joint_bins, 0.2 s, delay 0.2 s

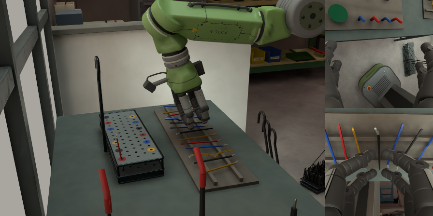R joints 38 33 50 13 58 -148 142, 473 -513 49, -24 14 -96, -50 -87 0, 8, tips 18 -12 147, 18 12 147, -18 12 147, -18 -12 147. L joints -2 37 3 91 154 154 -166, 601 37 140, 11 -58 -81, -59 -69 41, 126, tips 18 74 147, 18 -74 147, -18 -74 147, -18 74 147. Torso joints 670. Base. Camera 1078 -1 394, -65 -67 -37, -71 70 -3

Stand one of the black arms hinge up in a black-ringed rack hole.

128 128 126 130 126 130 126 16 128 128 128 128 128 128 128 128 128 128 128 128 128 128 128 128 128 128 128 255 128 128 128 128 128 128 128 128 128 128 128 128 128 128 128 128
